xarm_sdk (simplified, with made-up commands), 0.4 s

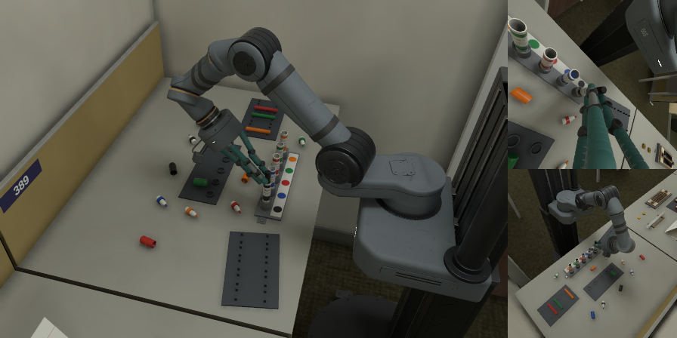R 409 -51 864, -68 3 -73, -73 1 68, 17. Base. Camera 223 851 1705, 17 -73 -66, -97 -26 3
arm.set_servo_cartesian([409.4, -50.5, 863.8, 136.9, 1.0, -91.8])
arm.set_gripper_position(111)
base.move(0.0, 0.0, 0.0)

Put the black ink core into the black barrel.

arm.set_servo_cartesian([409.5, -50.5, 863.8, 136.9, 1.0, -91.8])
arm.set_gripper_position(212)
